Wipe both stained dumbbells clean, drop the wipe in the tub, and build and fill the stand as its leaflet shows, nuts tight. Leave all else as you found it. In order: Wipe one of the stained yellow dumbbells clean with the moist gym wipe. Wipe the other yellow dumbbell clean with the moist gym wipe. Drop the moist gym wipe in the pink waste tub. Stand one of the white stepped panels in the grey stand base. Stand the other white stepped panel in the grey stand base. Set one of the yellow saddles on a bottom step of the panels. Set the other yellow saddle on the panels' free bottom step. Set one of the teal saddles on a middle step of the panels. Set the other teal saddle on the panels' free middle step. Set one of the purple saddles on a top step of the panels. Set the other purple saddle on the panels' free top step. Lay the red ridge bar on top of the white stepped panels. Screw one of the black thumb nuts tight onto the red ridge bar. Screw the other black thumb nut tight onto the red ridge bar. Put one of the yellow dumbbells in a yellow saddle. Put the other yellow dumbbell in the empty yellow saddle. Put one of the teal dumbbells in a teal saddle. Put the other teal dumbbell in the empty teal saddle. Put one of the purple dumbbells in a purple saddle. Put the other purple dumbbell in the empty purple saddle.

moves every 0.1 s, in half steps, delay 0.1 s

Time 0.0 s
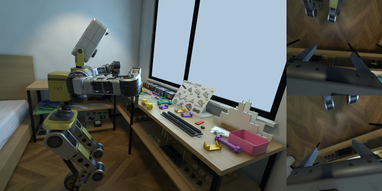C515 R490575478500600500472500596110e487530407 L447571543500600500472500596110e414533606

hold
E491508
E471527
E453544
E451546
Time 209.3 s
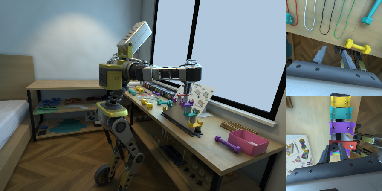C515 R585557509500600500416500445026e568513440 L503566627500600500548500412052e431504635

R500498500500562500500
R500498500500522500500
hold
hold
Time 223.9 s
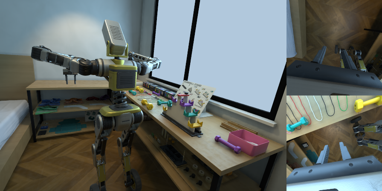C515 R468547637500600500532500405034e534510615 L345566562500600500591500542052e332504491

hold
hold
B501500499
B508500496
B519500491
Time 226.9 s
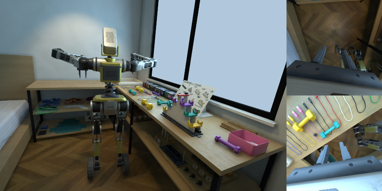C515 R470548699500600500509500400034e528510659 L331566659500600500599500516052e300504595

R496544532500470500500
R497550537500466500500
R497552537500464500503
R496552539500464500500
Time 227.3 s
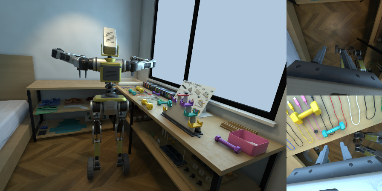C515 R469558706500600499532499405040e526513662 L331566659500600500599500516052e300504595

R497552539502464501500
R496552539502464501500
R499550537500464500504
R496550539500462500500
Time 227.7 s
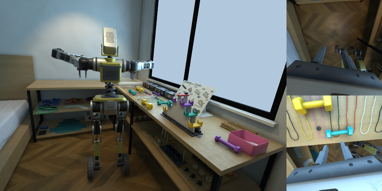C515 R468570715500600499557500418044e522516666 L331566659500600500599500516052e300504595

R496552539502462501500
R497552537502464501500
R497552537500464500503
R496552539500464500500
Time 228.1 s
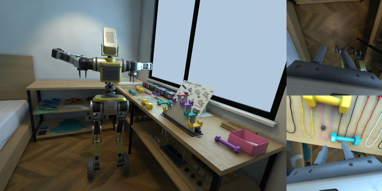C515 R468581723500600499578500437047e517520670 L331566659500600500599500516052e300504595

R497552539502464501500
R496550539502462501500
R496550539502462501504
R495548536502466501500
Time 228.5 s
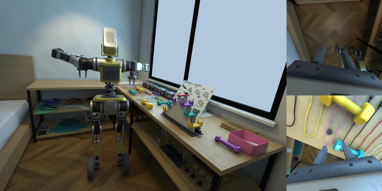C515 R467593732500600499592500462051e509525674 L331566659500600500599500516052e300504595

R496546532500468500500
R498536527500474500500
R499524518502482501500
R500510508
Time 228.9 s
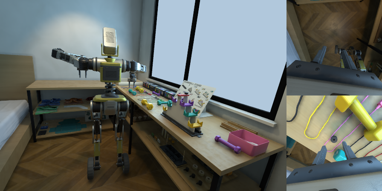C515 R466602739500600499598500483051e500531677 L331566659500600500599500516052e300504595

R499502502
hold
hold
R502514501
R502528501501498498500
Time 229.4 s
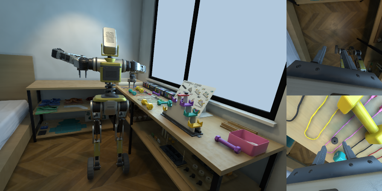C515 R466603739500600500599500485051e499531677 L331566659500600500599500516052e300504595

R502542501
R500546500
R500542500
R500530500
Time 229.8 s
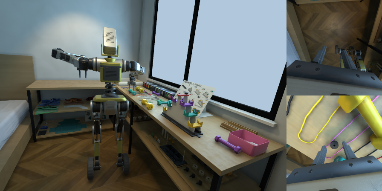C515 R466612739500600500599500486051e497535677 L331566659500600500599500516052e300504595

R500516500
hold
hold
R500498500500500500460
R500498500500500500460
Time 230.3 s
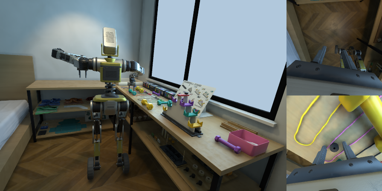C515 R466615739500600500599500486051e495538677 L331566659500600500599500516052e300504595

R500500500500500500460
R500500500500500500474
hold
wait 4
R500482500
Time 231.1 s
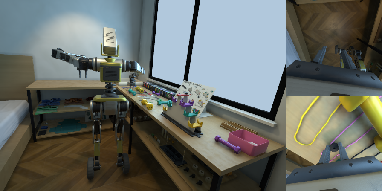C515 R466615739500600500599500486026e495538677 L331566659500600500599500516052e300504595

R501464498500496500500
R502454494500488500500
R503452490498482499500e521468500
R504450489498474499500
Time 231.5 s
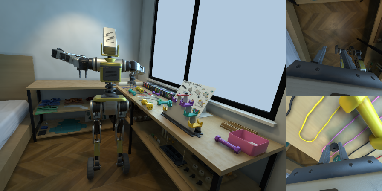C515 R467609739500600500599500490026e499534677 L331566659500600500599500516052e300504595

R505454485500468500500
R505458483499466502500
R503460482499464502500
R503462482498464499500
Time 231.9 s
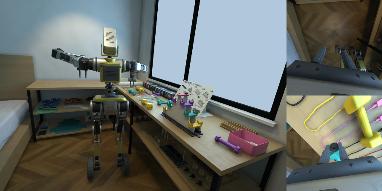C515 R468598736500600500599500513026e505528676 L331566659500600500599500516052e300504595

R505460483500466500500
R505460483500466500500
R505460485500464500500
R503462484498464499500
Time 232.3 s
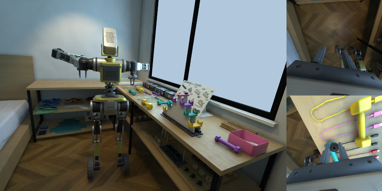C515 R469589732500600500592500539026e510524673 L331566659500600500599500516052e300504595

R503462482498466499500
R505462483500466500500
R505460483500464500500
R503462482500466500500
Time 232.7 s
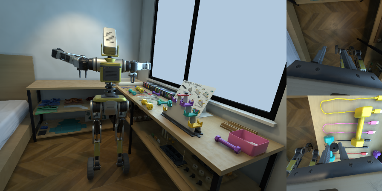C515 R469581728500600500578500563026e514521671 L331566659500600500599500516052e300504595

R503462484500466500500
R505462483498466499500
R505460483498464499500
R503460482500464500500
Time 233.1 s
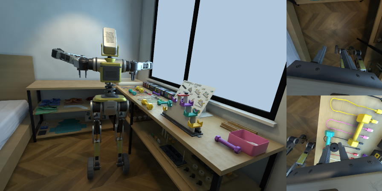C515 R470572724501600500558500581026e517518669 L331566659500600500599500516052e300504595

R503460484499466502500
R505462485498466499500
R505462483498466499500
R503460482500466500500
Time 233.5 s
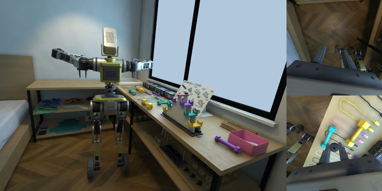C515 R471563720500600500534500594026e519515667 L331566659500600500599500516052e300504595

R503462482500464500500
R505462483500464500500
R505462483500466500500e509482490
R505462485500468500500
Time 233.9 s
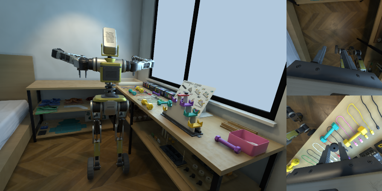C515 R472555716500600500507500600026e522513665 L331566659500600500599500516052e300504595

R504466487498470499500
R501474490498476499500
R500482492500484500500
R501492496500492500500
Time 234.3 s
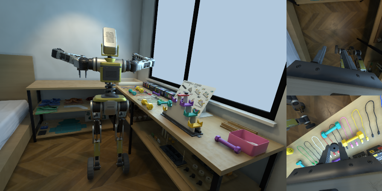C515 R473547713501600500485500599026e523510664 L331566659500600500599500516052e300504595

R501498498
R500500500
hold
B499500501
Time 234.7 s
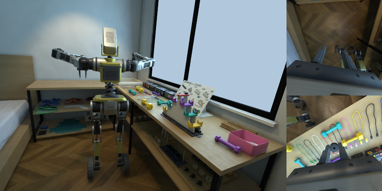C515 R473546713501600500481500598026e523509664 L331566659500600500599500516052e300504595

B492500510
B479500527
R499498497 L499498496 B466499544
R498496495 L498498493 B457498555
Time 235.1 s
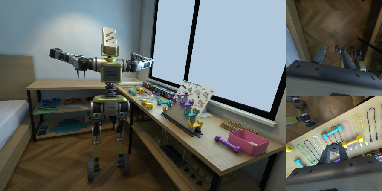C515 R468546710500600499476501597026e521509664 L328566649500600500598500521052e300504586

B453497560
R500500500 B455497557
B462498548
B474499534
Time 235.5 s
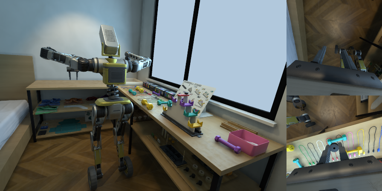C515 R451546696501600500459500591026e512509661 L325566611500600500592500538052e308504545

R501502503 B489500516
R502504504 L501502506 B499500501
B502500492
B501500486
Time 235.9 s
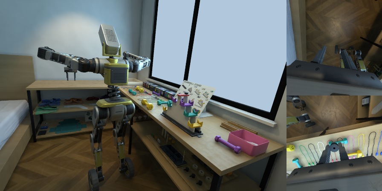C515 R448546693501600500456500590026e509509659 L326566603500600500591500542052e313504531

R501498498 B500500481
B500500476
R502500501 L499500502 B500500470
B499500465
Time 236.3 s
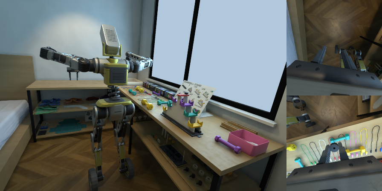C515 R458546692501600500461500592026e515509655 L329566610500600500593500536052e312504539

B499500460
B500500455
L502500501 B500500450
B500500445
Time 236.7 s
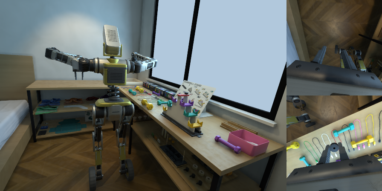C515 R476546688501600500474500597026e527509645 L338566624500600500597500523052e312504555

R503500499 B500500441
B500500437
L499500502 B500500434
B500500430
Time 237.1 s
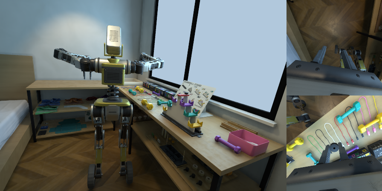C515 R501546679500600500492500600026e543510627 L354566642500600500600500505052e314504578

B500500427
B500500425
B500500423
B500500420
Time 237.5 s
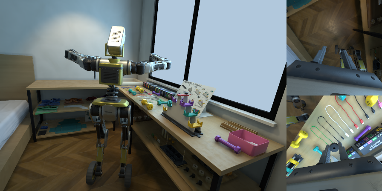C515 R529546661500600500515500599026e557510602 L377566659500600500598500482052e324504605

B500500418
B500500417
B500500417
B500500417
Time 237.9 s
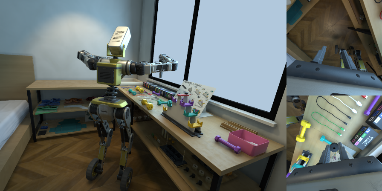C515 R554546635500600500540500592026e566510571 L406566672500600500591500458052e341504633

B500500417
B500500417
B500500418
B500500419
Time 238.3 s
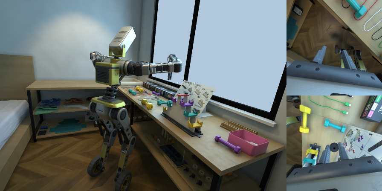C515 R571546603500600500562500578026e567510538 L438566676500600500577500436052e365504655

B500500420
B500500423
B500500425
B500500428
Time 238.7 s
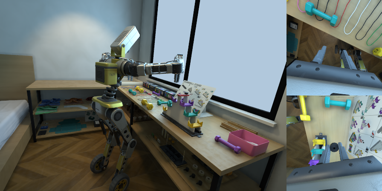C515 R580546569500600500579500561026e560510506 L469566673500600500559500419052e393504670

B500500431
B500500435
B500500438
B500500442
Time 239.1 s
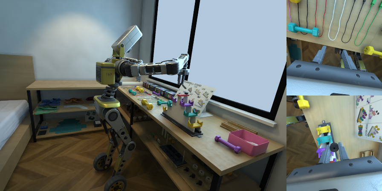C515 R581546539500600500590500543026e548510482 L493566664500600500540500409052e420504677

B500500447
B500500451
B500500456
B500500461
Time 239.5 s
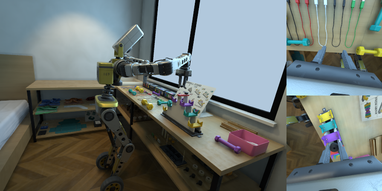C515 R577546516500600500596500528026e534510464 L511566653500600500525500403052e441504679

R499500502 B500500467
L497500501 B500500472
B500500477
B500500483
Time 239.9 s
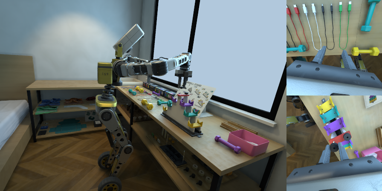C515 R573546503500600500598500518026e525510455 L520566646500600500515500401052e455504678

R501500502 B500500489
B500500494
hold
hold
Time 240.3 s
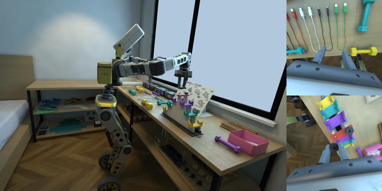C515 R571546499500600500599500515026e521509452 L523566644500600500512500401052e460504677

hold
R502500509500498500500
R506504516500496500500
R506516516
R503530511500498500500
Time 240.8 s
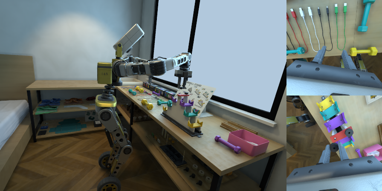C515 R572546501500600500599500517026e522509453 L523566644500600500512500401052e460504677

R502534507
R501528502
R500516500
hold
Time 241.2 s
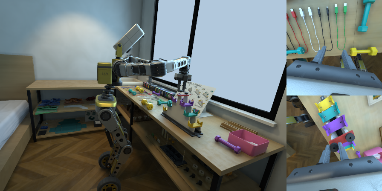C515 R573553503500600499598501518026e523512453 L523566644500600500512500401052e460504677

hold
hold
R500506500
R500512500502500499500
R500512500
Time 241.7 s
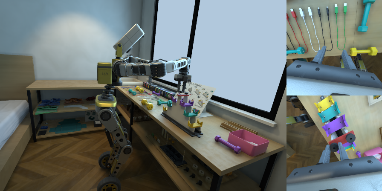C515 R573554503500600500598500518026e523512453 L523566644500600500512500401052e460504677

R500508500
R500504500
hold
hold
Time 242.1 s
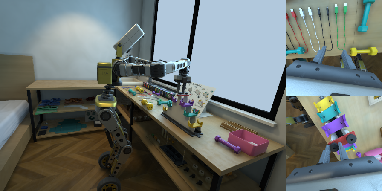C515 R573556503500600500598500518026e522513452 L523566644500600500512500401052e460504677

R500502500500542500500
R500502500500584500500
R500502500499596502500
R500502500501598502500
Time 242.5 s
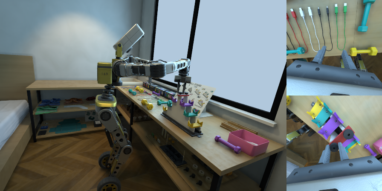C515 R573556503500600500597500477026e522513452 L523566644500600500512500401052e460504677

R501502498502598501500e497492497
R501502498500598500500
R501502498501598502500
R501502498501598502500
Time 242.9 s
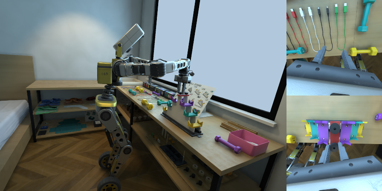C515 R573556503500600500556500417026e522512452 L523566644500600500512500401052e460504677

R501502498500598500500
R501502498502600501500
R501502498501600502500
R501502498501598502500e498494499
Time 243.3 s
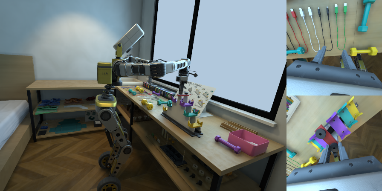C515 R573556503500600500484500401026e522512452 L523566644500600500512500401052e460504677

R499502498502598501500
R499502498500598500500
R501502498499598502500
R501500498501598502500
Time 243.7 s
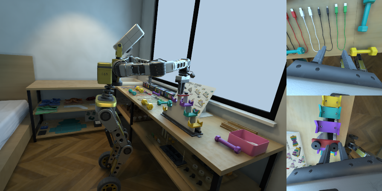C515 R572556503500600500421500439026e522511452 L523566644500600500512500401052e460504677

R499500498502598501500
R499500498500600500500e497494497
R498500499499600502500
R500500500499592502500
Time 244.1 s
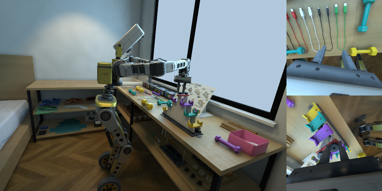C515 R572556503500600501400500510026e521511452 L523566644500600500512500401052e460504677

R498500499500556500500
hold
hold
R500500500499500502500
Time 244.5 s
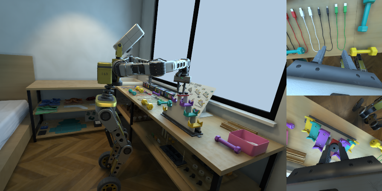C515 R572556503501600500409500543026e521511452 L523566644500600500512500401052e460504677

hold
hold
R498500499500500500510
R498500499500500500509
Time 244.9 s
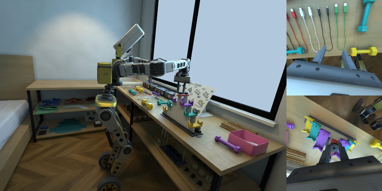C515 R572556503500600500410500543027e521511452 L523566644500600500512500401052e460504677

hold
hold
R502500501500492500500
R500500500500456500500
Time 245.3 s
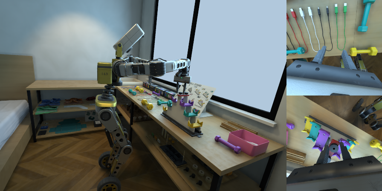C515 R572556503500600500409500542035e521511452 L523566644500600500512500401052e460504677

R500500500500416500500
R500500500500398500500e500500500
R500500500500394500500
R500500500500394500500
